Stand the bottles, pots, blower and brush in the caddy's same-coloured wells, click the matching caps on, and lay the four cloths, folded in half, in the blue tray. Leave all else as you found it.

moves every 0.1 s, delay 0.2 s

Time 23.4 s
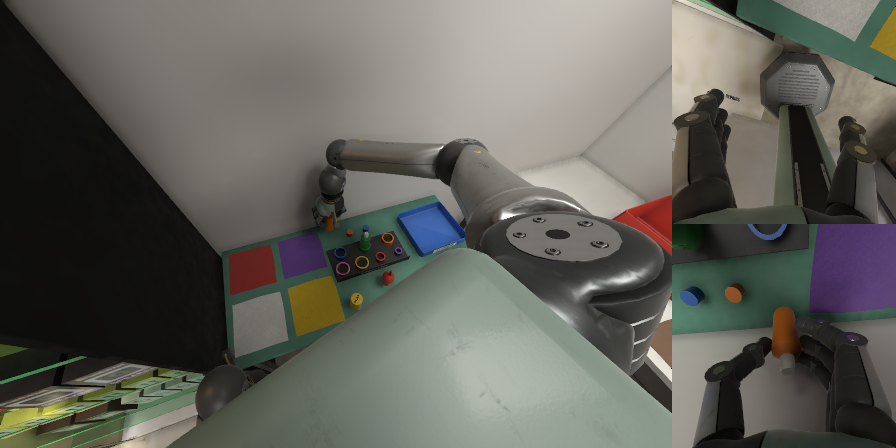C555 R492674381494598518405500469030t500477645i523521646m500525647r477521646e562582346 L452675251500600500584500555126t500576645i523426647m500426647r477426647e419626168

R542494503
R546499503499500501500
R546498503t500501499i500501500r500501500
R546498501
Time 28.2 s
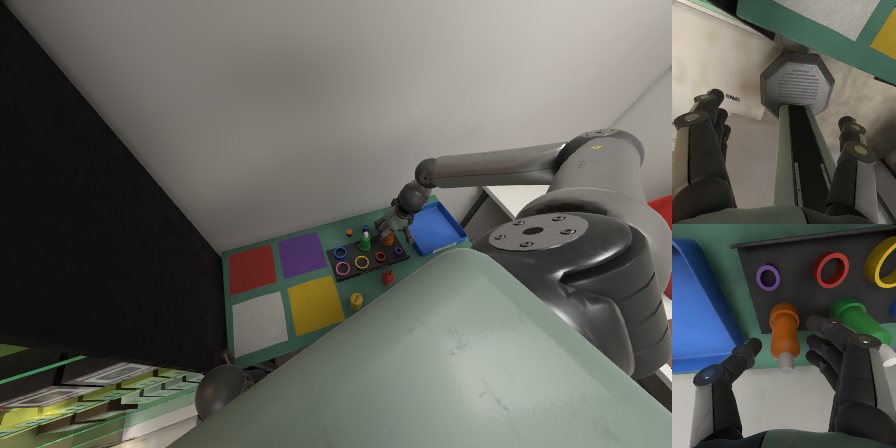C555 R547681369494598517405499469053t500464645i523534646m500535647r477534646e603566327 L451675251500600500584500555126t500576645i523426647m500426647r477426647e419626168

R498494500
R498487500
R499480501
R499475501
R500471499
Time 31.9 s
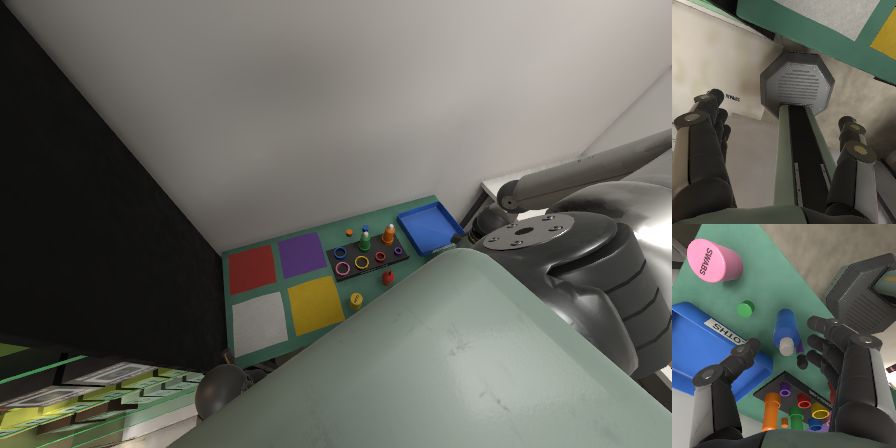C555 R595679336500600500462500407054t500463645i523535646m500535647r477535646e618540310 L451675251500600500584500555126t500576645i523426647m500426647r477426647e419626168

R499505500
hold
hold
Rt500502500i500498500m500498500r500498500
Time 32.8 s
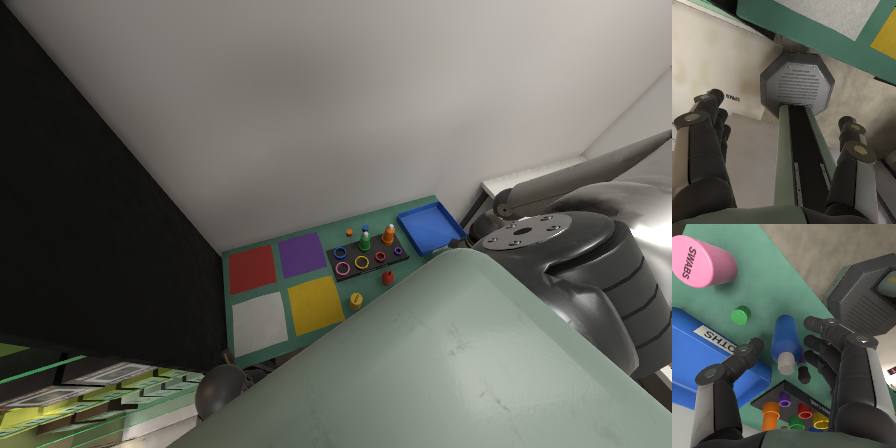C555 R595684336500600500462500407044t500468645i523529647m500530647r477529647e617543312 L451675251500600500584500555126t500576645i523426647m500426647r477426647e419626168

Rt500502500i500498500m500498500r500498500
Rt500501500i500499500m500499500r500499500
Rt500504499i500498499m500497499r500498499
Rt500509498i500496499m500495499r500496499
Rt500511497i500494499m500494499r500494499
hold
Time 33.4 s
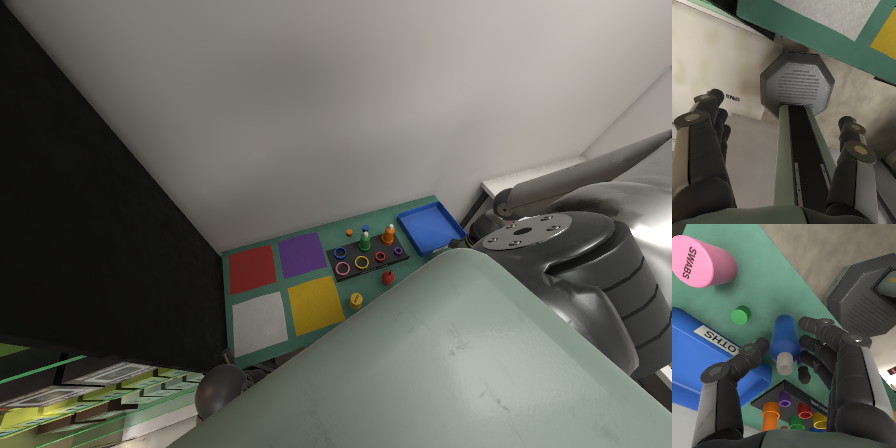C555 R595684336500600500462500407034t500473645i523525646m500525647r477525646e617543312 L451675251500600500584500555126t500576645i523426647m500426647r477426647e419626168

Rt500508498i500496499m500492498r500496499
Ri500497500m500491498r500497500
Rm500490498
Rt500505499m500491498
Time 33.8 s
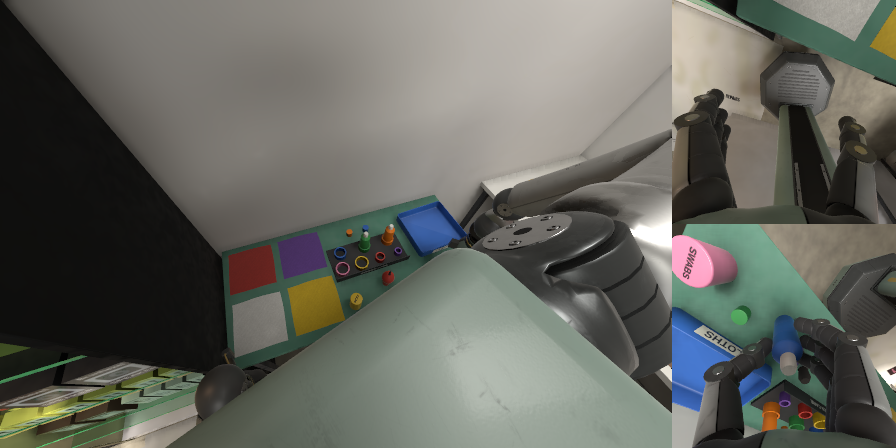C555 R595684336500600500462500407029t500479644i523520645m500525647r477520645e617543312 L451675251500600500584500555126t500576645i523426647m500426647r477426647e419626168

Rt500504499m500493498
Rt500502500i500501500m500494499r500501500
Rt500501500i500502500r500502500
Rt500500501i500503501m500495500r500503501
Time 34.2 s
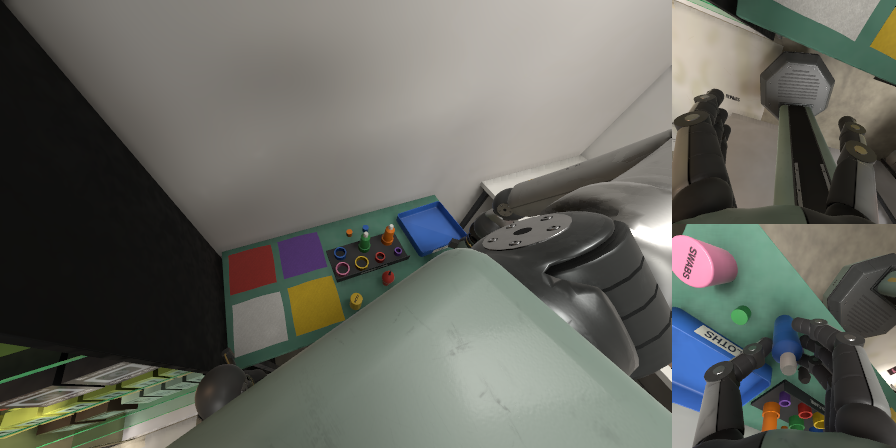C555 R595684336500600500462500407029t500479644i523518645m500525647r477518645e617543312 L451675251500600500584500555126t500576645i523426647m500426647r477426647e419626168

R498494500i500503501m500496499r500503501
R498487500t500500501
R498478501t500501499e505486488
R499471501t500501499e506482484
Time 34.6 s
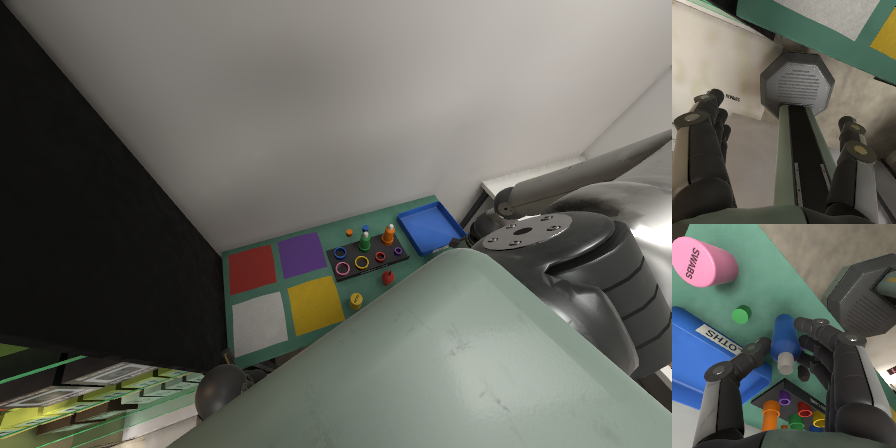C555 R595682335500600500462500407030t500476645i523520646m500524647r477520646e617542311 L451675251500600500584500555126t500576645i523426647m500426647r477426647e419626168

R499466500i500501500r500501500e505478483
R496464500m500498500e503477484
R485470501500502500500t500502500m500497500e503486487
R472478503500505500500t500504499i500499500m500496499r500499500e501497496
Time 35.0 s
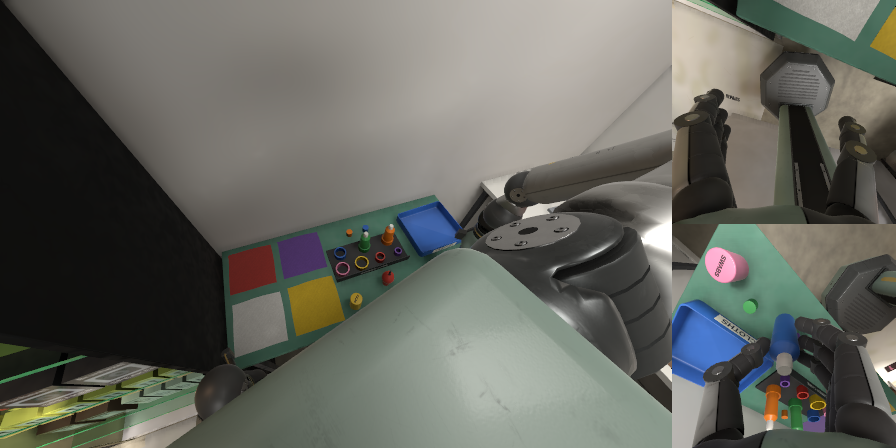C555 R595669336500600500462500408031t500476645i523521646m500524647r477521646e619535305 L451675251499600500584500555126t500576645i523426647m500426647r477426647e419626168

R461488505500507500500t500505499m500495499
R454497504499509500500
R451500505500510500500t500504499m500496499
R450500505500510500500t500502499
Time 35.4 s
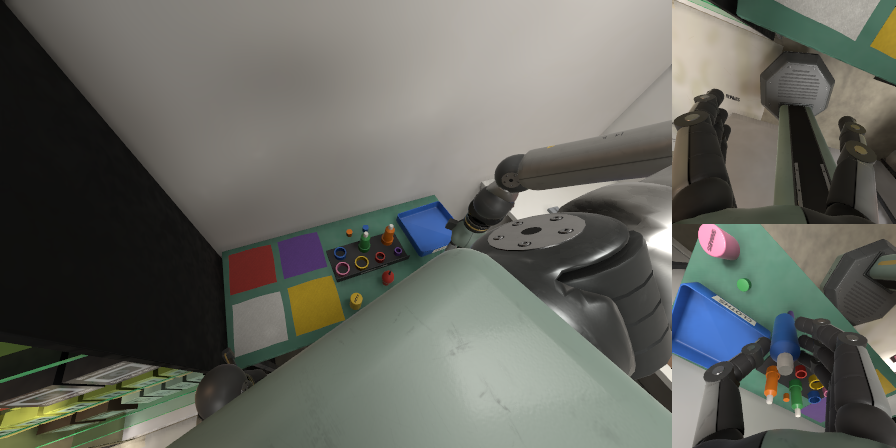C555 R583661337500600500455500411030t500476645i523521646m500524647r477521646e620532303 L451675251500600500584500555126t500576645i523426647m500426647r477426647e419626168

R452500504500509500500m500497499
R452500504500509500500t500501500i500501500r500501500
R451500504499509500500
R451501504499509500500t500501500
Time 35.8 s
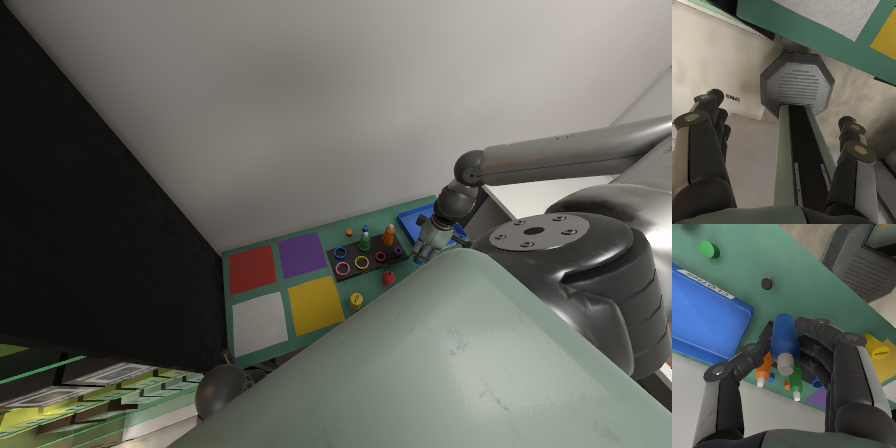C555 R562661339500600500442500418030t500476645i523521646m500524647r477521646e616544313 L451675251500600500584500555126t500576645i523426647m500426647r477426647e419626168

R451501505500510500500
R451501507500510500500
R452502509500509500500
R453503511499508500500
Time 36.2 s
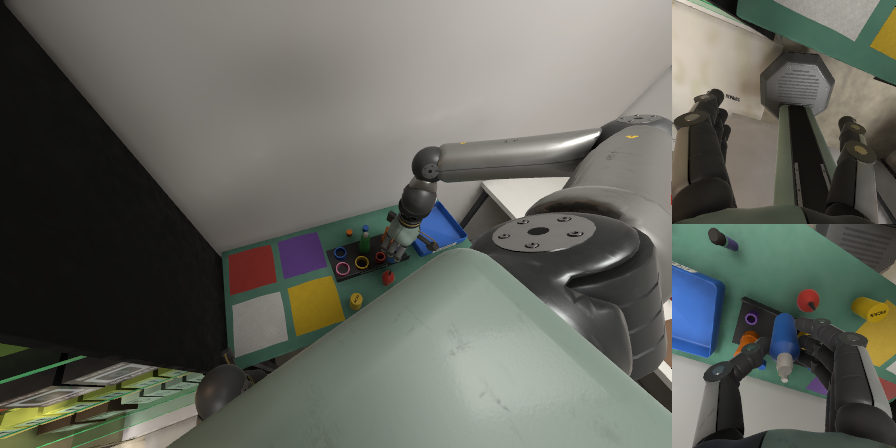C555 R542662341500600500431500427031t500476645i523521646m500524647r477521646e607559325 L451675251500600500584500555126t500576645i523426647m500426647r477426647e419626168

R454505513499508500500e465519523
R454506515499507501500e464507524
R455506517499507501500e464500523
R459506516499507501500e465497520
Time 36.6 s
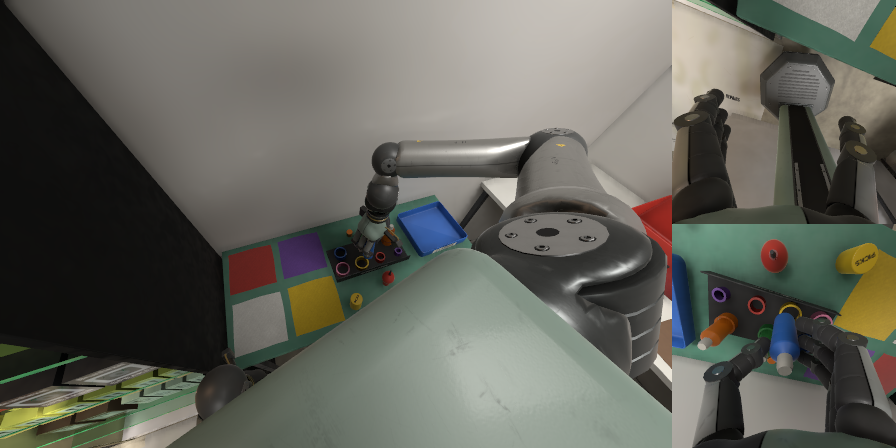C555 R522663346499600499423499436031t500476645i523521646m500524647r477521646e592571336 L451675251499600500584500555126t500576645i523426647m500426647r477426647e419626168

R463507515499506501500e469497516
R470509513499505501500e476501510
R482514507
R491518503
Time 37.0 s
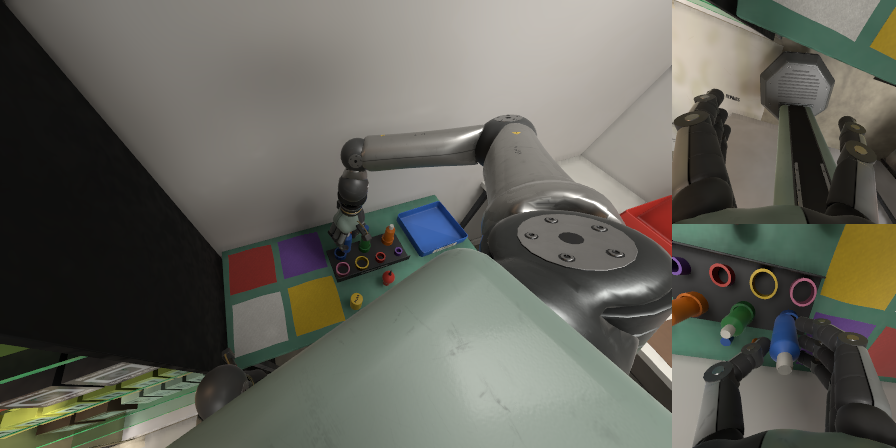C555 R507666352498600498418497443031t500476645i523521646m500524647r477521646e575571346 L451675251500600500584500555126t500576645i523426647m500426647r477426647e419626168

R496517501
R498513501
R499508500
hold
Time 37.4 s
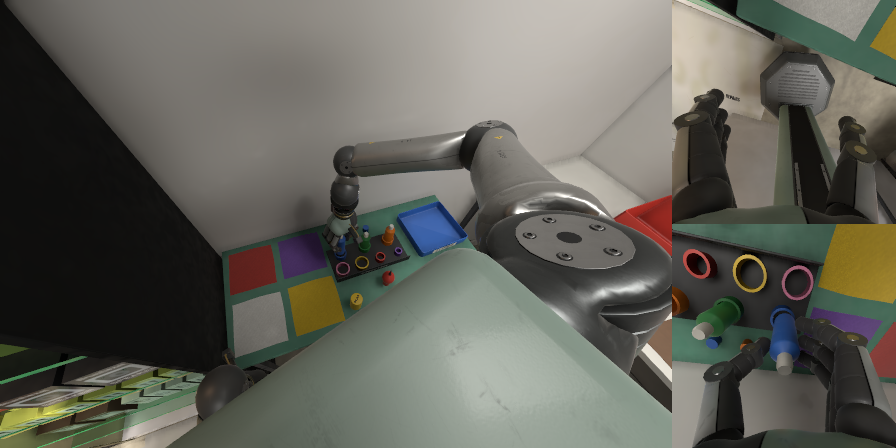C555 R502673354497600497416496445031t500476645i523521646m500524647r477521646e569574347 L451675251499600500584500555126t500576645i523426647m500426647r477426647e419626168

hold
hold
hold
R499502499503501499500
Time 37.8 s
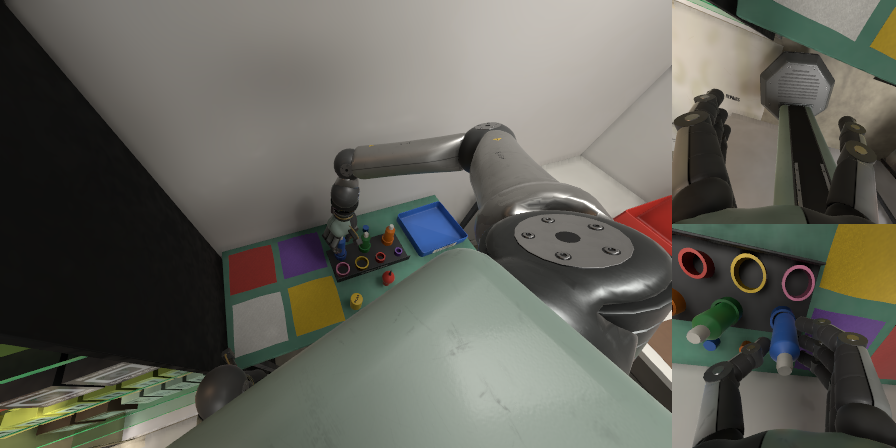C555 R502674354497600497416496445031t500476645i523521646m500524647r477521646e569575346 L451675251500600500584500555126t500576645i523426647m500426647r477426647e419626168

R499505499505501498500
R499507499504500498500
R499509499
R499510500
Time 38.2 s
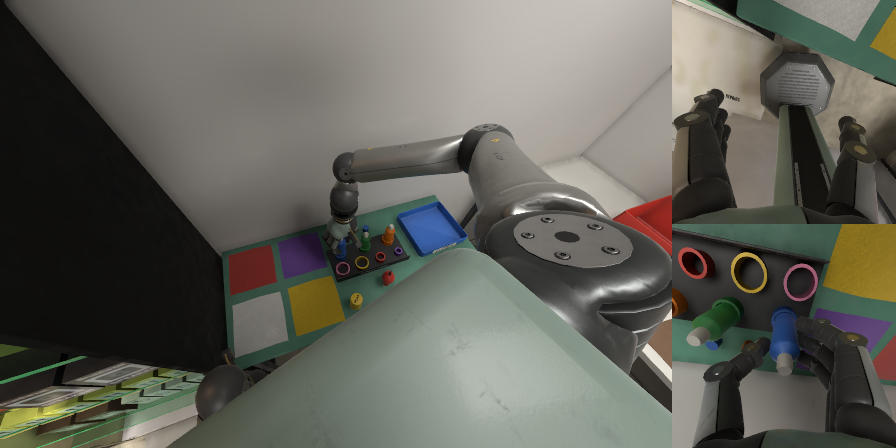C555 R502676354499600502416500446031t500476645i523521646m500524647r477521646e569576346 L451675251500600500584500555126t500576645i523426647m500426647r477426647e419626168

R499510501
R498509501
R499509500
R499506500
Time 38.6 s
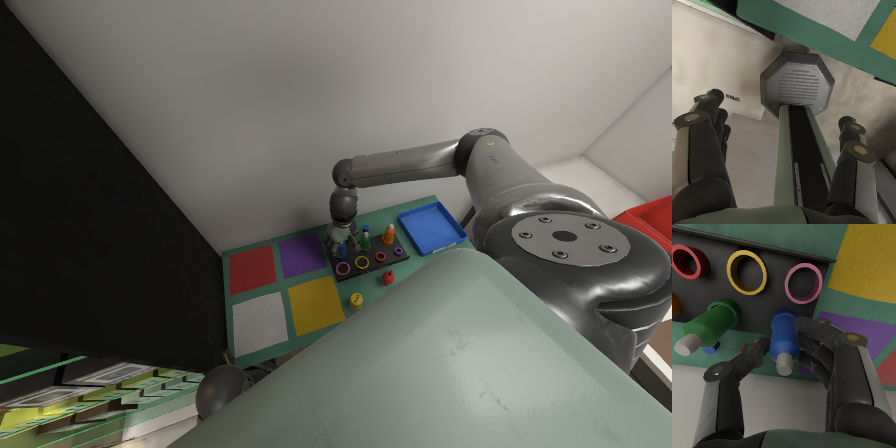C555 R502680354499600502416501446031t500476645i523521646m500524647r477521646e568578346 L451675251500600500584500555126t500576645i523426647m500426647r477426647e419626168

hold
hold
Rm500498500
Rt500501500m500499500
Rt500499500m500501500
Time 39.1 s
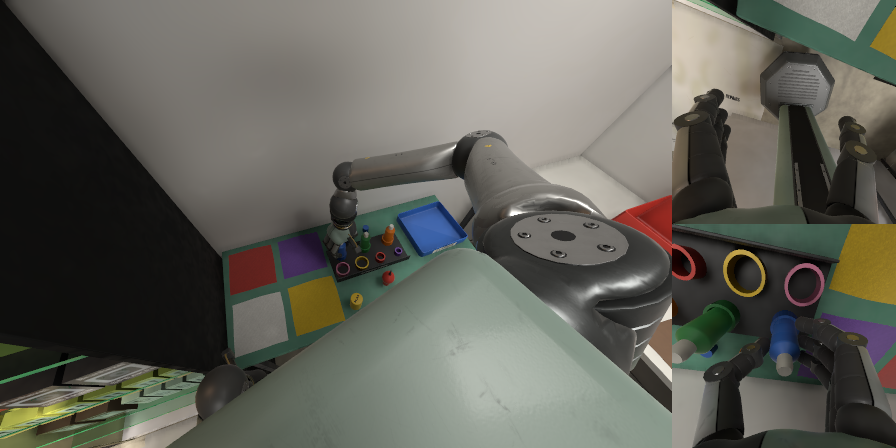C555 R502682354499600502416501446031t500476645i523521646m500524647r477521646e568579346 L451675251500600500584500555126t500576645i523426647m500426647r477426647e419626168

Ri500501500r500501500
Rt500498500i500502500m500501500r500502500
Rt500498500m500501500
Rt500496500i500504500m500503500r500504500
Rt500493500i500507500m500506500r500507500
Rt500491500i500510500m500509500r500510500
Rt500491500i500510500m500509500r500510500
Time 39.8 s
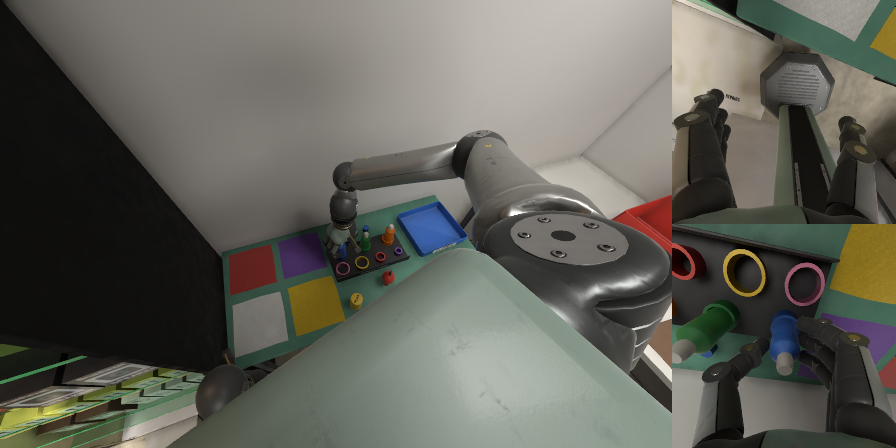C555 R502682354499600502416501446035t500473645i523524646m500526647r477524646e568579346 L451675251500600500584500555126t500576645i523426647m500426647r477426647e419626168

hold
Ri500504500r500504500
hold
hold
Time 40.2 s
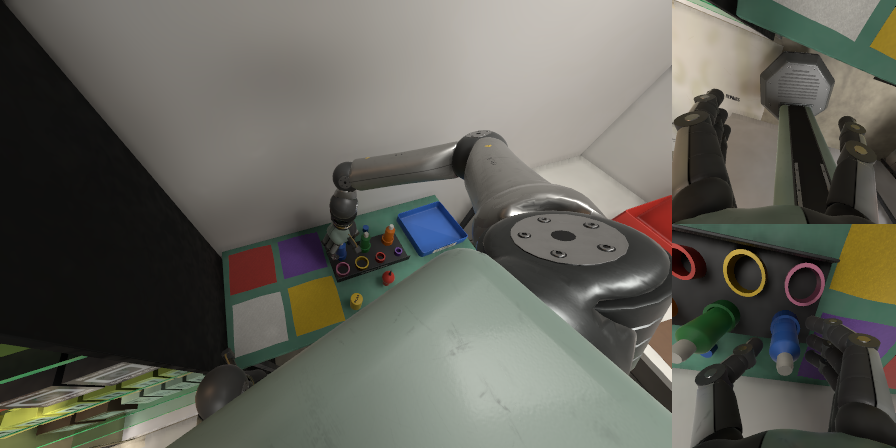C555 R502682354499600502416501446052t500465645i523534647m500535647r477534647e568579346 L451675251500600500584500555126t500576645i523426647m500426647r477426647e419626168

Ri500501500r500501500
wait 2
R498494500
R498487500
R499480500
R500475499
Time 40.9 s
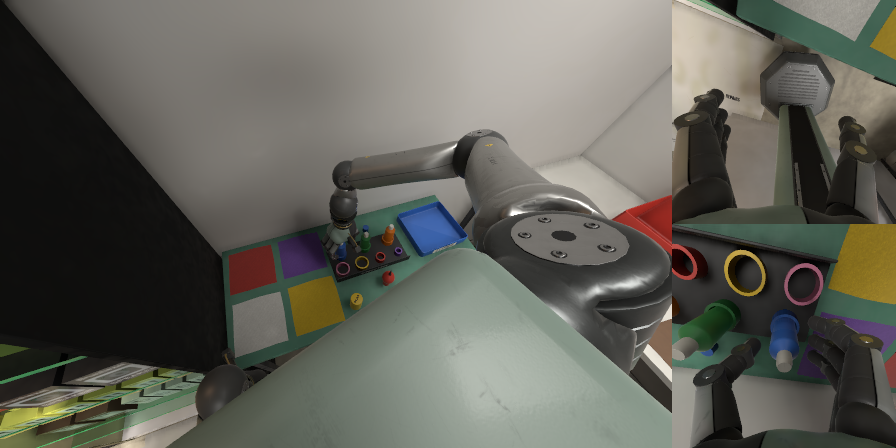C555 R502680354499600502416501445055t500463645i523536646m500536647r477536646e568578346 L451675251500600500584500555126t500576645i523426647m500426647r477426647e419626168

R499471498e507483503
R500472494500501500500e506478504
R503481481501504500500e510484501
R507492467502507501500
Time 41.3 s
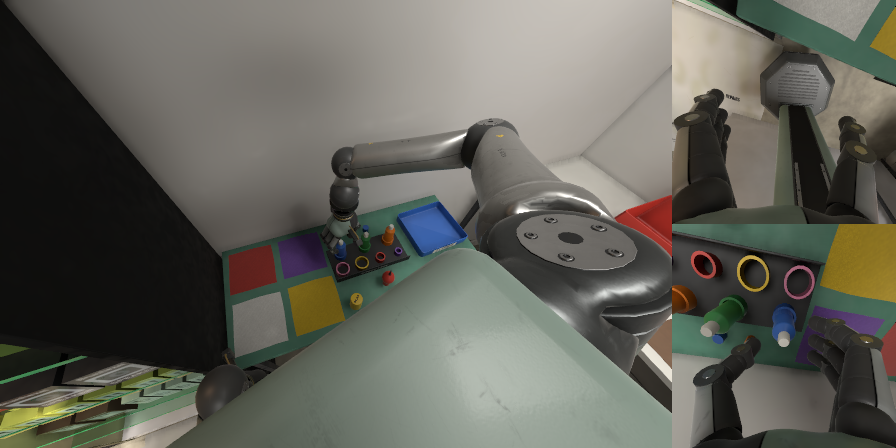C555 R502669353499600503416501446055t500463645i523536646m500536647r477536646e570573347 L451675251500600500584500555126t500576645i523426647m500426647r477426647e419626168

R509500459503508501500
R510502457503509502500
R509503456503509502500e507502497
R510503457503509501500e500500500
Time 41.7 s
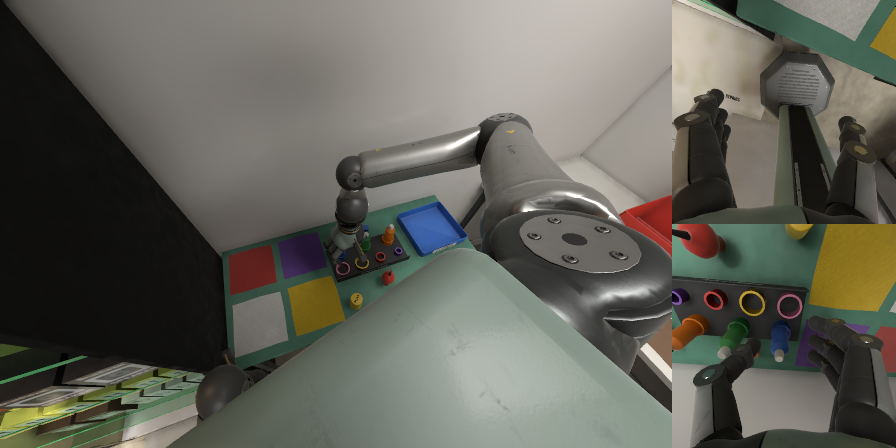C555 R506665341498600506412501453055t500463645i523536646m500536647r477536646e574570346 L451675251500600500584500555126t500576645i523426647m500426647r477426647e419626168

R508504461503508501500e496502502
R507507465502507501500e492504502
R506511473501504501500e494505500
R505514479501502500500e498511498
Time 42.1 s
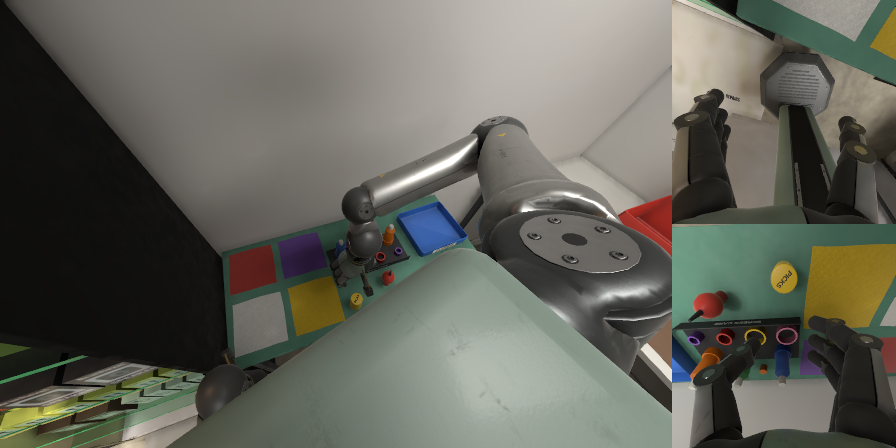C555 R510666323496599512406500465055t500463645i523536646m500536647r477536646e573572346 L451675251500600500584500555126t500576645i523426647m500426647r477426647e419626168

R504518483e501514496
R503519487e504512495
R502516490
R501511493
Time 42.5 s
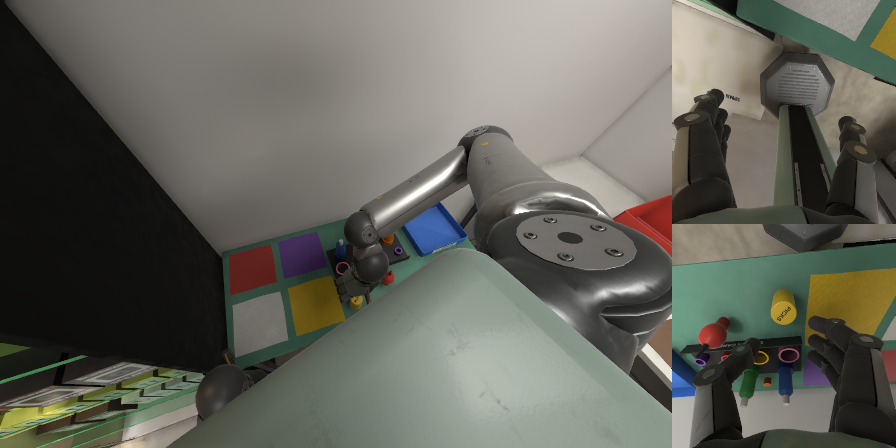C555 R513673312496599514405500469055t500463645i523536646m500536647r477536646e569577346 L451675251500600500584500555126t500576645i523426647m500426647r477426647e419626168

R499505496
hold
hold
R499500500
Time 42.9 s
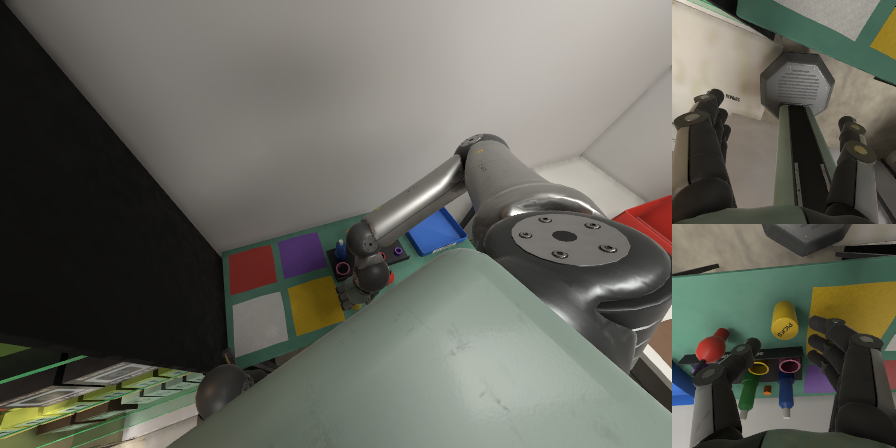C555 R514678310496599514405500469055t500463645i523536646m500536647r477536646e569580345 L451675251500600500584500555126t500576645i523426647m500426647r477426647e419626168

R499501500
R498506500
R498511500
R499516500
R499518501
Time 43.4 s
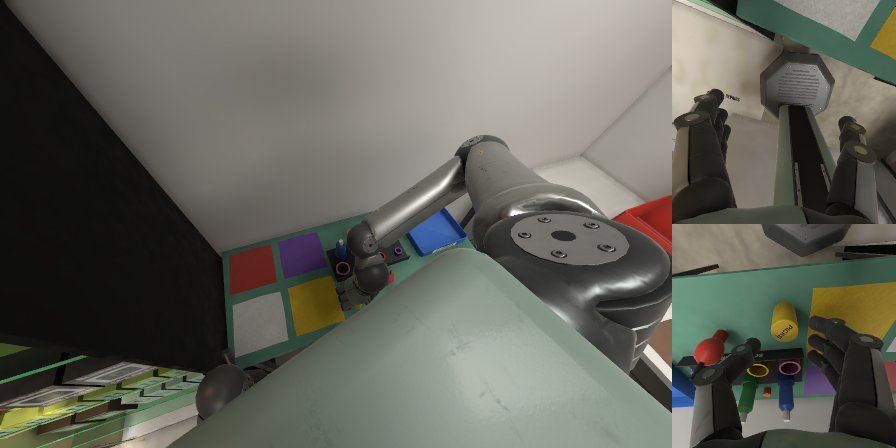C555 R514679310496599514405500469055t500463645i523536646m500536647r477536646e569581345 L451675251500600500584500555126t500576645i523426647m500426647r477426647e419626168

R499517500
R499512500
R499506500
hold
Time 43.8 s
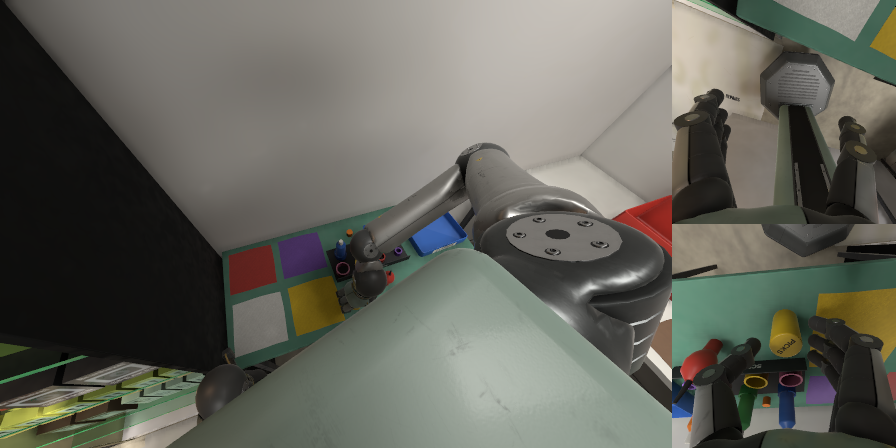C555 R514687310496599513405501469055t500463645i523536646m500536647r477536646e570584343 L451675251500600500584500555126t500576645i523426647m500426647r477426647e419626168

hold
Rt500502500i500498500m500498500r500498500
Rt500506500i500495500m500494500r500495500
Rt500509500i500491500m500491500r500491500
Rt500506500i500490500m500489500r500490500
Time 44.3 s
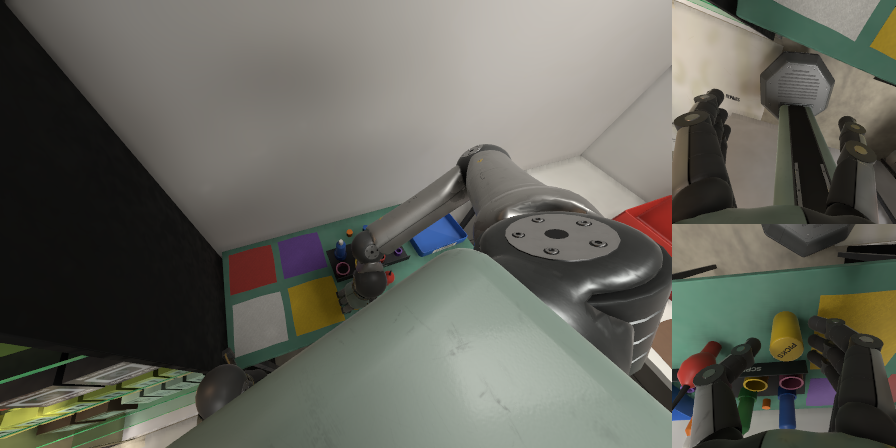C555 R514687310496599514405500469054t500464645i523535647m500536647r477535647e571584343 L451675251500600500584500555126t500576645i523426647m500426647r477426647e419626168

Rt500506500i500495500m500494500r500495500
Rt500505500i500495500m500495500r500495500
Rt500505499i500499500m500498499r500499500
Rt500509497i500496499m500496498r500496499
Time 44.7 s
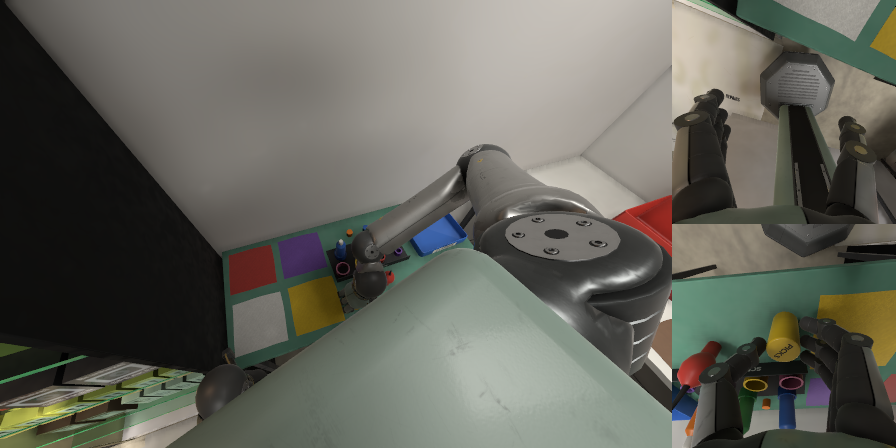C555 R514687310496599514405500469038t500471645i523526647m500526647r477526647e571584343 L451675251500600500584500555126t500576645i523426647m500426647r477426647e419626168

Rt500512496i500495499m500494498r500495499
Rt500510497i500496499r500496499
Ri500497499m500491498r500497499
Rt500505499m500492499
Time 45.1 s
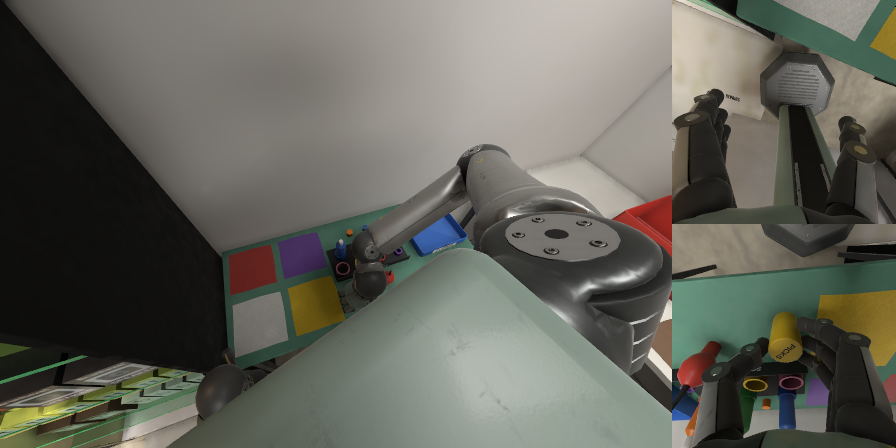C555 R514687310496599514405500469033t500476644i523522646m500527647r477522646e571584343 L451675251500600500584500555126t500576645i523426647m500426647r477426647e419626168

Rt500503500
R498499500t500502500i500501501m500493499r500501501
R498494500t500502500
R498487500t500502500i500502501m500494499r500502501
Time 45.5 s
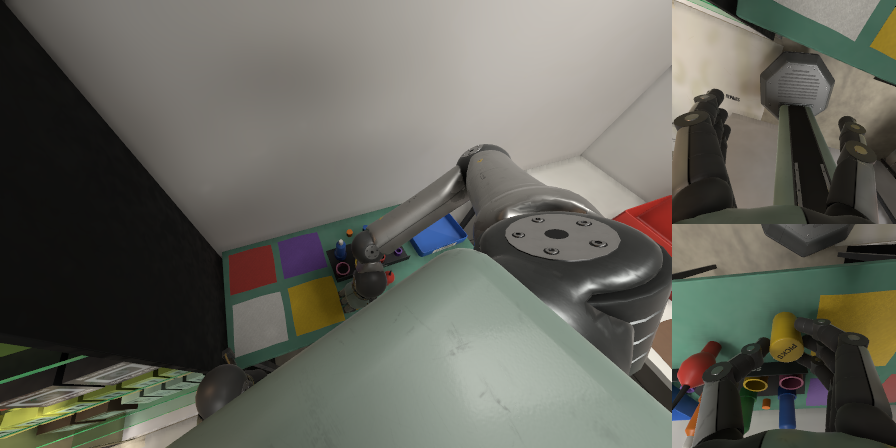C555 R514687310496599514405500469034t500476644i523521645m500527647r477521645e571584343 L451675251500600500584500555126t500576645i523426647m500426647r477426647e419626168

R498480500t500501500m500495499
R499475501t500501500i500502500r500502500
R500475509t500501500m500496499
R502478519t500501500
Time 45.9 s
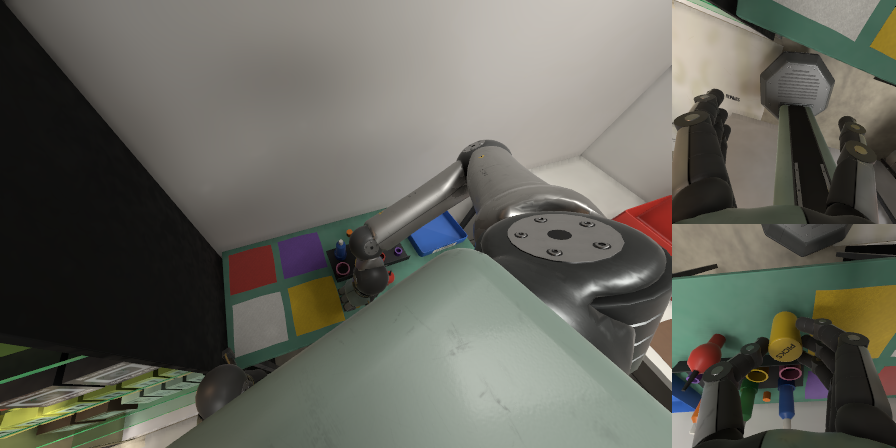C555 R514681310496599514405500469034t500475645i523522646m500527647r477522646e571582343 L451675251500600500584500555126t500576645i523426647m500426647r477426647e419626168

R505487531e526476498
R506496539e530478494
R507500544t500501499e530481491
R507500544e526484491
